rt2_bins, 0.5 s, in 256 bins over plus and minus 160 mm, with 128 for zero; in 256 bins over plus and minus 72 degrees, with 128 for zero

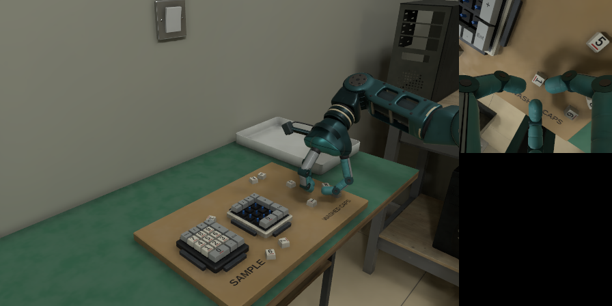R 404 -75 912, 15 28 -95, -47 -83 -32, 27, tips 0 -22 137, 19 11 137, -19 11 137. Base. Camera 361 683 1350, 27 -86 -43, -95 -30 0

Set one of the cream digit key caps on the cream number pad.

0 129 129 134 103 142 126 208 128 128 128 128 128 128 128 128 128 128 128 128
